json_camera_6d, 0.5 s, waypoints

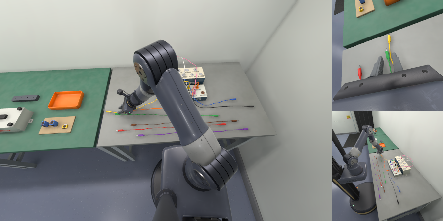R -287 -3 790, -72 35 60, -1 -87 49, 27. Base. Camera 740, 0 -50 -87
{"arm": {"position": [-0.287, -0.003, 0.790], "rotation": [-0.697, -0.349, -0.626, -0.007, -0.870, 0.493], "gripper": 0.027}, "base": [0.000, 0.000, 0.000]}

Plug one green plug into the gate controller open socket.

{"arm": {"position": [-0.285, -0.003, 0.789], "rotation": [-0.660, -0.359, -0.659, -0.012, -0.873, 0.488], "gripper": 0.027}, "base": [-0.001, 0.000, 0.000]}
